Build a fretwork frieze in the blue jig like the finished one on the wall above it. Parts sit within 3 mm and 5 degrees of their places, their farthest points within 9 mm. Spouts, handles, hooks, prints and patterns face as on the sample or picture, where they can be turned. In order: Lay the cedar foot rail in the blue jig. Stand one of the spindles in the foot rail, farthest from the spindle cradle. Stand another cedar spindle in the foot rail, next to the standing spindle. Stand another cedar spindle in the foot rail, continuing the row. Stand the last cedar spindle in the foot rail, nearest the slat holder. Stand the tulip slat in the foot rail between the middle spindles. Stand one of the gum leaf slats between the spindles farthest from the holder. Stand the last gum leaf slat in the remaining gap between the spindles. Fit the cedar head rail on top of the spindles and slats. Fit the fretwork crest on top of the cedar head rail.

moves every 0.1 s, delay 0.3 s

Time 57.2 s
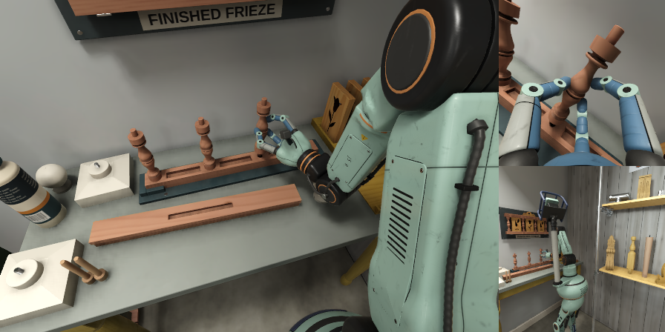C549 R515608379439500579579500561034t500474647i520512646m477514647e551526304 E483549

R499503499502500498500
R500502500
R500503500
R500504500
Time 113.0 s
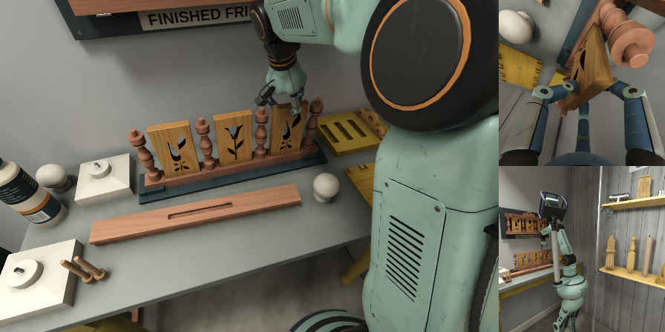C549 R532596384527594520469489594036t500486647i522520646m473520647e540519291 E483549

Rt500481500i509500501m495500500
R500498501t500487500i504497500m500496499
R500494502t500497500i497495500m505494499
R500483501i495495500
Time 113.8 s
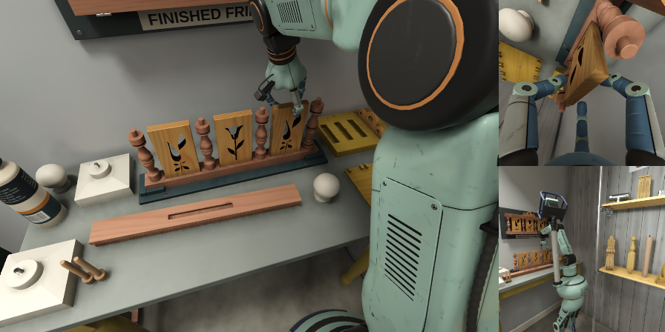C549 R532592385526594520469489594053t500467647i530518647m470517647e540519291 E483549

R490499453497501504500
R480510455496501505500
R470518461496502506500
R463523471496502505500
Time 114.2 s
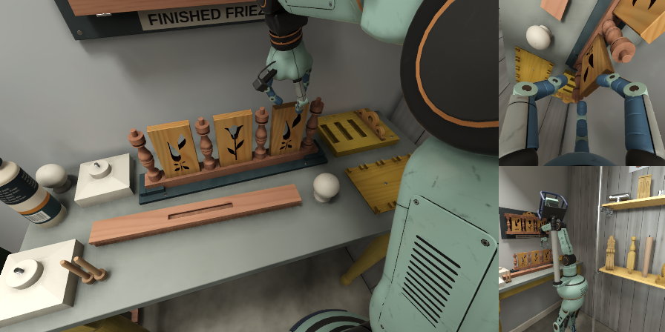C549 R530583372523596517470491595051t500467647i529517647m471517647e542515282 E483549

R460526477496502505500
R458527479496501505500
R458526479496501505500
R459526479497501505500
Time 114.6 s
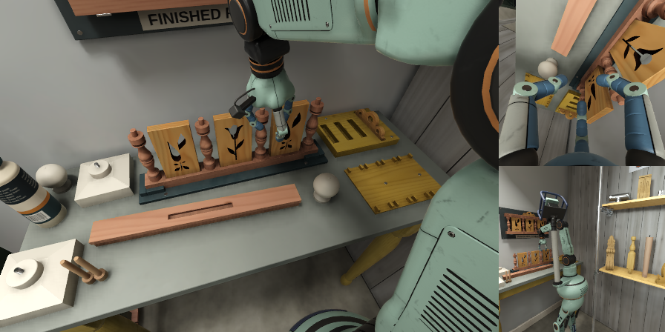C549 R516591356517598512473493596051t500467647i529517647m471517647e543512272 E483549

R459526479497501505500
R458527478496501505500
R458527479496502506500
R459528479497502506500
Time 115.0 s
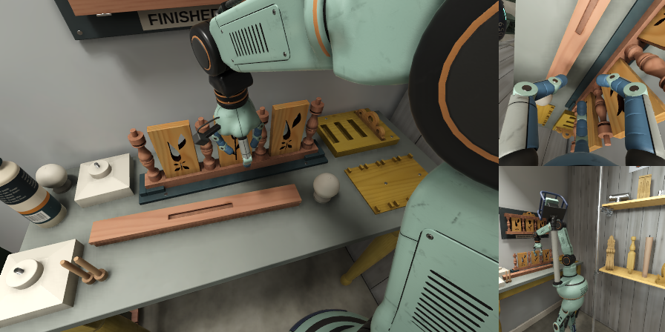C549 R498602346510599507475496597051t500467647i529517647m471517647e539513274 E483549

R462530481497501505500
R471535485498501504500
R480540490498501503500
R489534495499500502500
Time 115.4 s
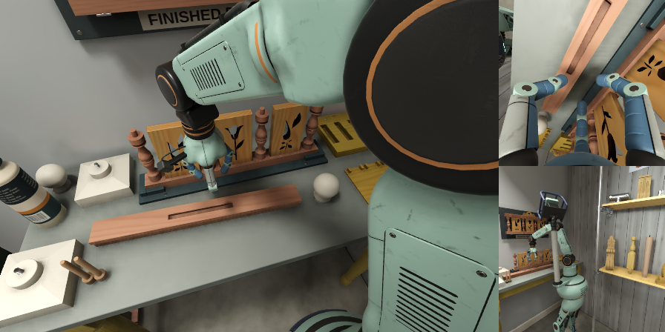C549 R480614337503600502477499597051t500467647i529517647m471517647e532515278 E483549

R497523498
R500511499
hold
hold
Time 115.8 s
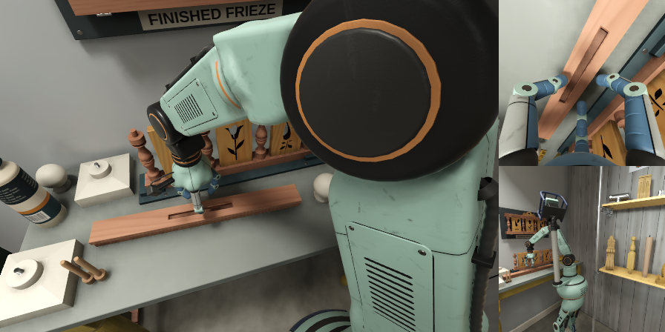C549 R472629333500600500478500598051t500467647i529517647m471517647e525519283 E483549

hold
R499504500t500488500i510506500m490506500
R498510500t500476500i521512500m480512500
R498515500
R499517500
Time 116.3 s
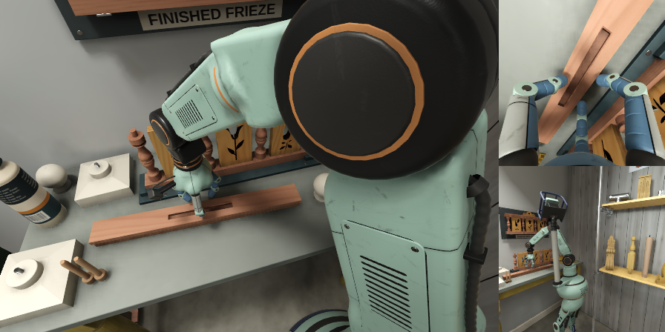C549 R472631333500600500478500598051t500467647i529517647m471517647e524520284 E483549

R499515500
R500511500t500499500
hold
hold
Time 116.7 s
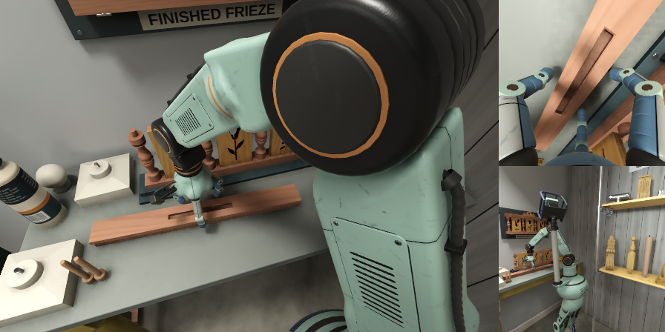C549 R471637333500600500478500598095t500444647i548528647m453528647e521522286 E483549

hold
Rt500515500
Rt500513501
Rt500513501
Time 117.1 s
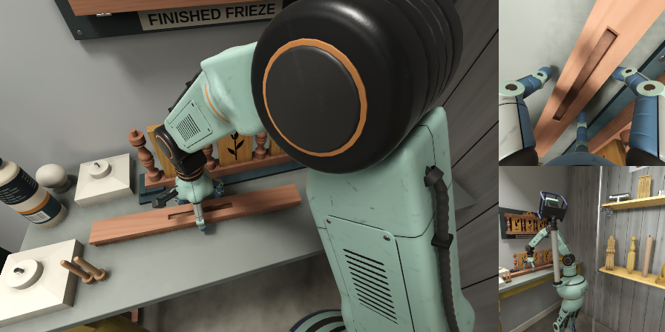C549 R471639333500600500478500598098t500443647i549529647m451528647e520523287 E483549

Rt500511500
Rt500512500
Rt500513499
Rt500514498
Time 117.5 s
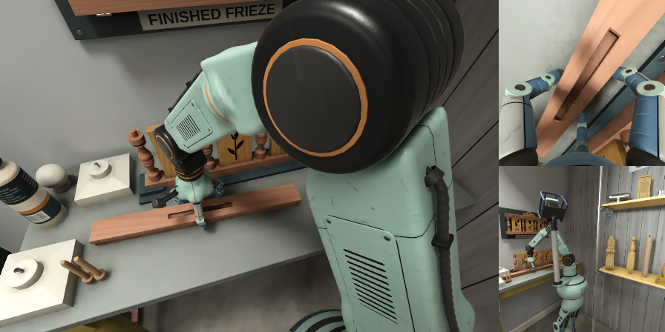C549 R471639333500600500478500598089t500456648i549529647m451529647e520523287 E483549

Rt500516497
Rt500514497i499496500m500495500
Rt500512497i499494500
Ri499493500m501493500
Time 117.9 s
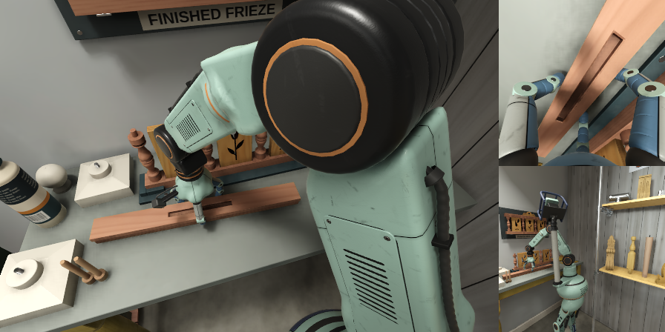C549 R471639333500600500478500598088t500463648i550533647m451533646e520523287 E483549

hold
R500499499
R500493500
R500483500
R502469502
R504456504
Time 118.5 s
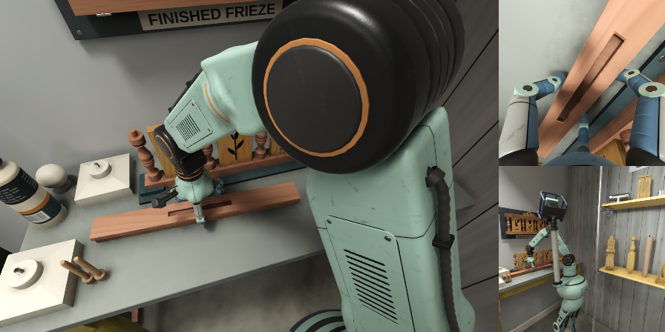C549 R471639333500600500478500598088t500464648i549534646m451534646e520523287 E483549

R509451507
R514450510500499500500
R519453514
R524455518500499500500
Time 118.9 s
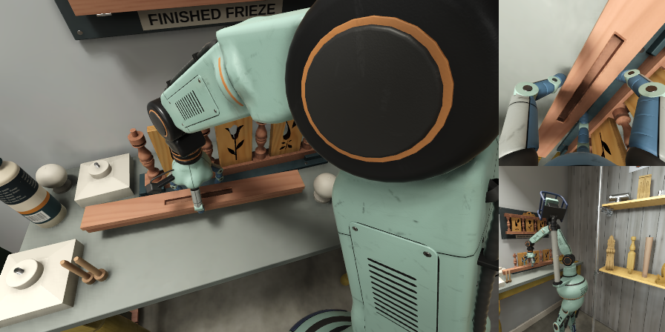C549 R473624334500600500478500597088t500464648i549534646m451534646e525519283 E483549

R526458520499498499500
R526457520
R526458520500499499500
R527457521501498500500
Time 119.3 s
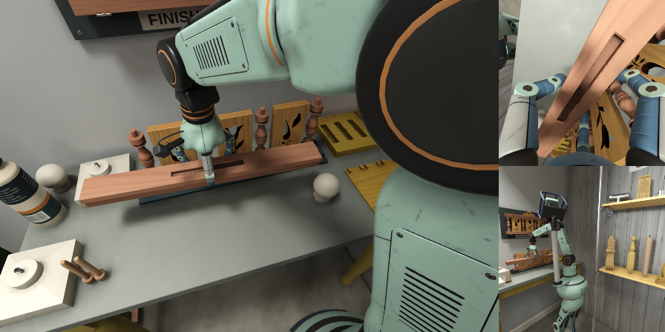C549 R482603341499600500476500597088t500464648i549534646m451534646e534515277 E483549

R524461524
R519467528500499499500
R508478535
R498491539
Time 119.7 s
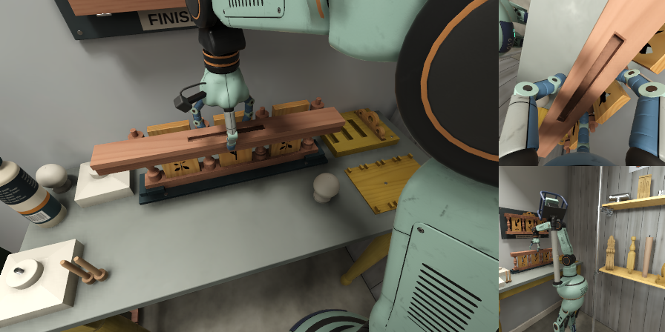C549 R493585349499600500474500596088t500464648i549534646m451534646e538514276 E483549

R493500541500500500500
R491505536
R493510524
R497512511
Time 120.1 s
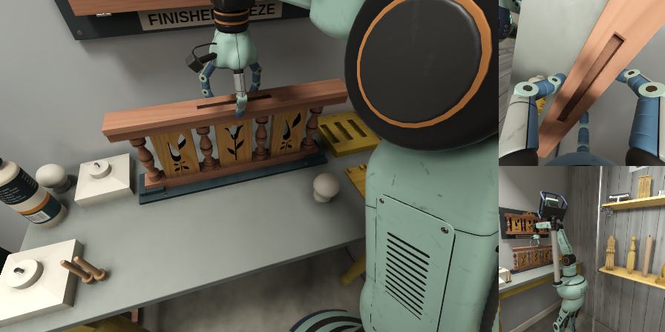C549 R496577365500600499473501596088t500464648i549534646m451534646e536518286 E483549

R499508503
hold
hold
hold
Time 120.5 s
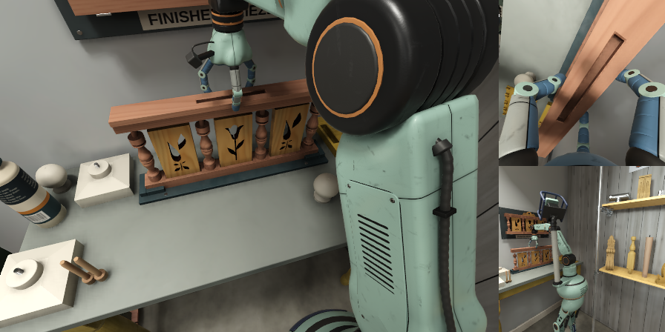C549 R494581374500600499473501596088t500464648i549534646m451534646e531524296 E483549

hold
R500502500500499500500
R499503500
R499503500499499500500
R500502500
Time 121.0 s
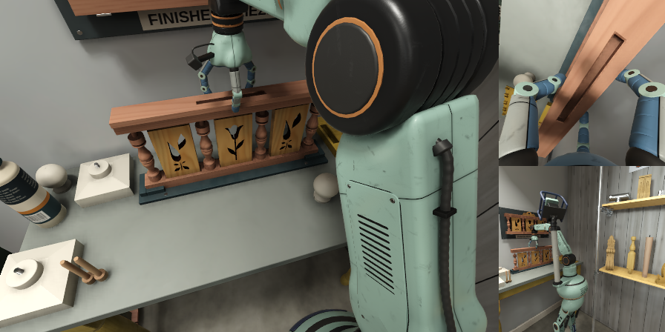C549 R494581374500600499473500596088t500464648i549534646m451534646e531524296 E483549

R500503501
R500504500
R500504500
R500503499
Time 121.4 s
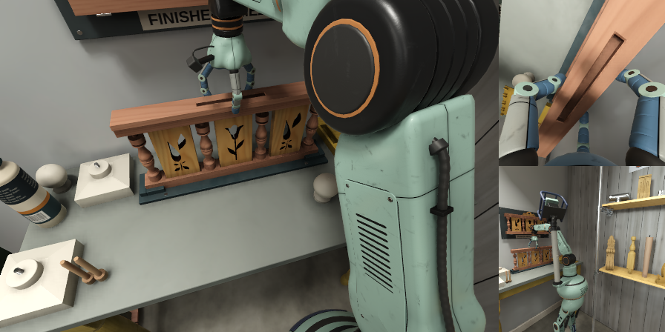C549 R493582374500600499472501596088t500464648i549534646m451534646e531524297 E483549

R500502500
hold
hold
hold
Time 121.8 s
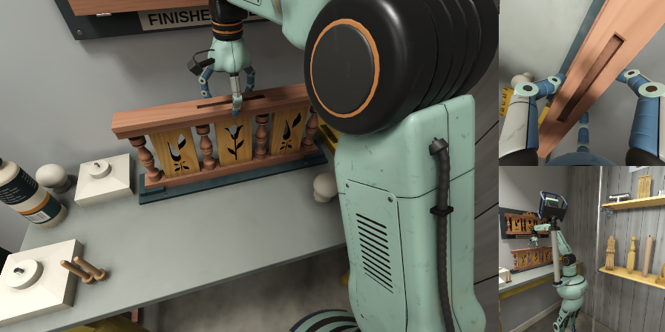C549 R493584374500600499472501596088t500464648i549534646m450534646e531524297 E483549

R500503500500500499500
R500505500
R499506500
R500506500
R500506499
R500505499
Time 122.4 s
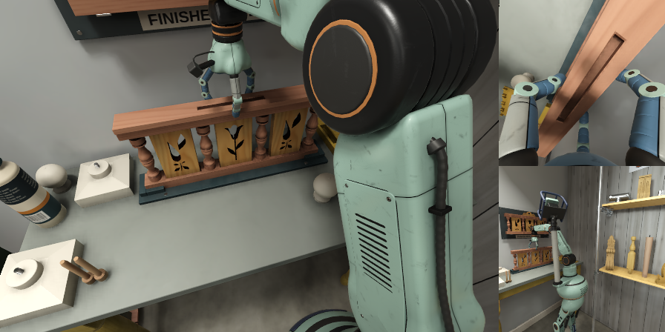C549 R493585374501600499472502596088t500464648i549534646m451534646e531524297 E483549

R500504500
R500503500
hold
hold
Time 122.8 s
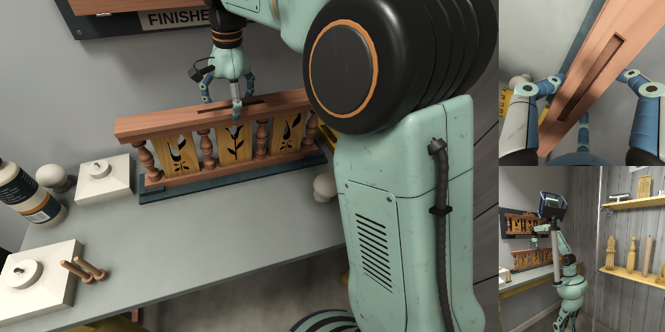C549 R493588374501600499472502596088t500464648i549534646m451534646e531524297 E483549

R500503501t500506499i500496500m501497500
Rt500499500i500500501m501500500
R500503502t500498500i502501500m498501500
Rt500496500i504502500m496502500
R499502502t500485499i510504500m489504500
R499499501t500466497i516506500m484506500
R500494500t500473497i511502500m489502500
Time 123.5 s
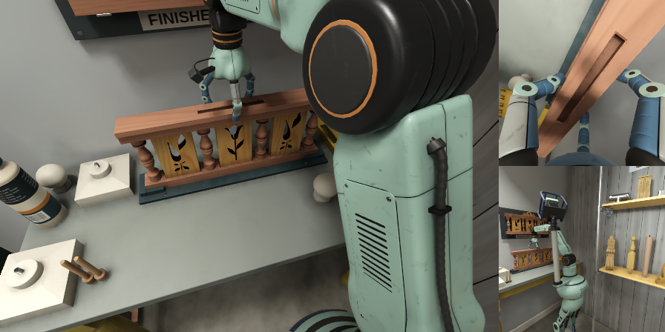C549 R493588374501600499472501596090t500463648i550535646m451535646e531525297 E483549

R501487501t500487499i503498500m498498501
R506477503501499500500i495495500m505495500
R514470506501496500500t500503501i493495500m507494500
R530478511501492499500i494496500m506496500
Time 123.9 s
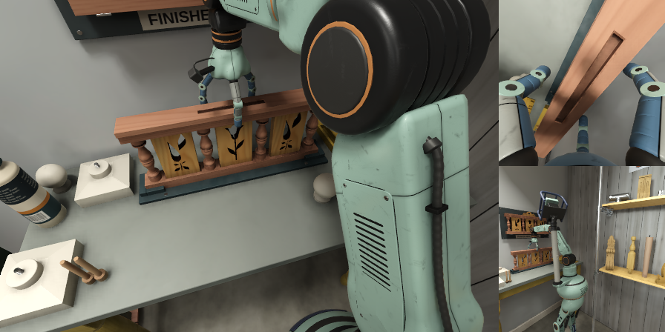C549 R493588374501600499472502596128t500434646i564540646m436540646e530525298 E483549

R543492516502488499500t500501500
R550500519502486499500
R550500518502485499500
R550500519502485498500
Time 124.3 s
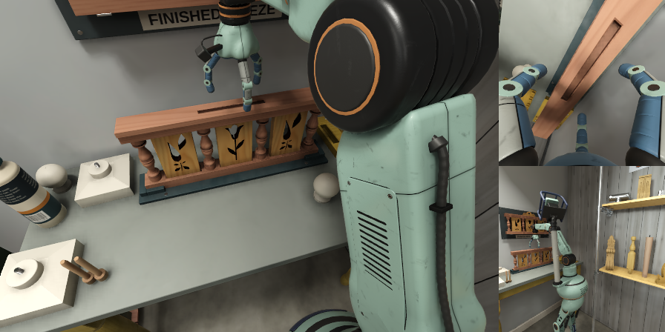C549 R500577377501600500466500594117t500435647i558534646m442533646e533524298 E483549

R549500519503486498500
R550501519503485498500
R550501518503485498500
R550500518503485499500
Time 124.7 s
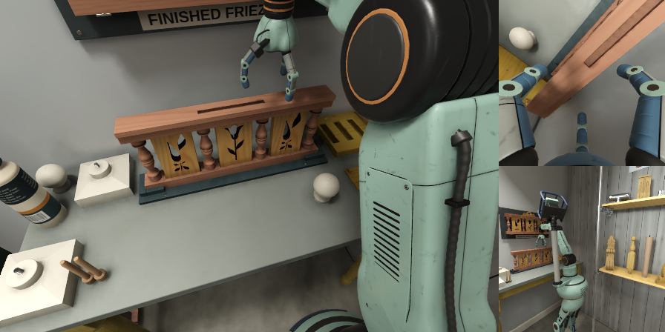C549 R518577384502600503448498586114t500435647i556533647m444533646e540524300 E483549

R549500518503485499500
R550500519503485498500
R548500519502486498500
R549500519502485498500
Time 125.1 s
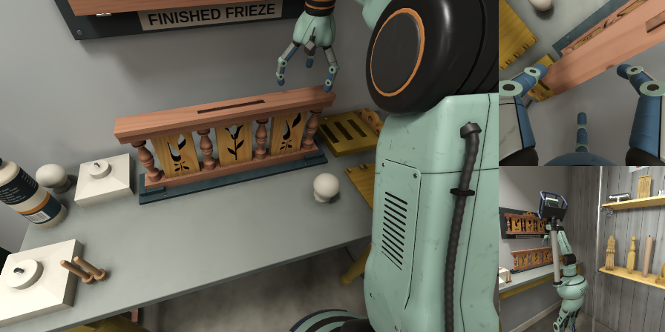C549 R543577393502600508429496570114t500435647i556533647m444533646e547525303 E483549

R549501518503485498500
R549500518503486499500
R549501518503486499500
R550505519503485498500
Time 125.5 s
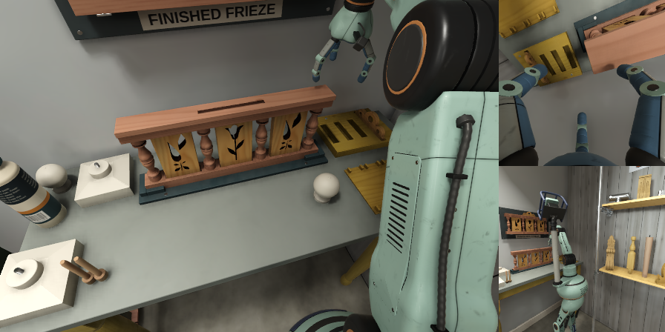C549 R565577402502599511414496552114t500435647i556533647m444533646e556530310 E483549

R549510519503484498500
R543519516503484498500
R538530514503484498500
R530539511503484499500
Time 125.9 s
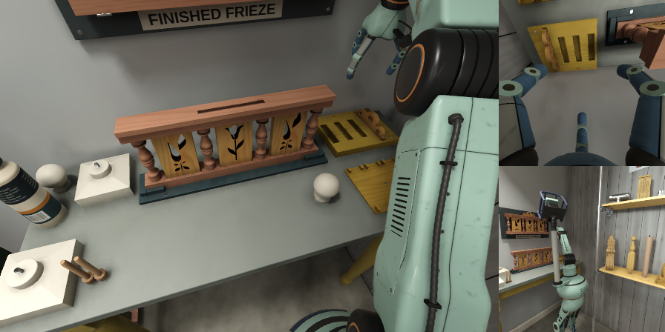C549 R586578410501599516405496531114t500435647i556533647m444533646e567541319 E483549

R523545509503485499500
R519547507503485498500
R517549506503485498500
R515547506503487499500
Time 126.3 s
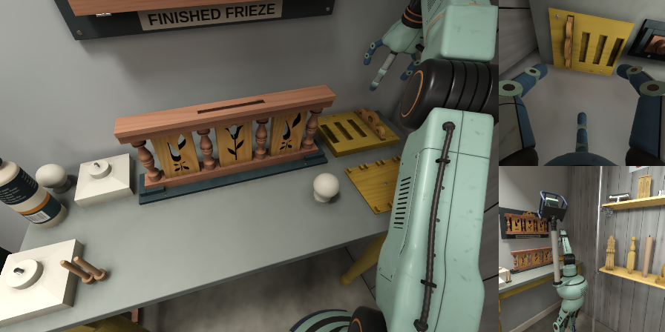C549 R603590416498598519400497507114t500435647i556533647m444533646e577552325 E483549

R515545505502488499500
R511533503502490499500
R506521502501494499500
R503509501
